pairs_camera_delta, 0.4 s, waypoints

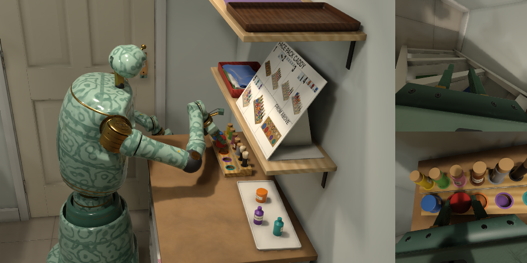R 108 34 2120, 54 62 57, 31 48 -82, 44. L -133 104 2450, 52 70 49, 84 -53 -14, 35. Base. Camera 1896, 4 -88 -48

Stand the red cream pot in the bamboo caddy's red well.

R: position x=+3 y=-9 z=+21 rotation rx=+0.2 ry=+0.0 rz=-0.1 grip=-8 | L: position x=+0 y=+0 z=+0 | base forward=+0 left=+0 turn_left=+0.0
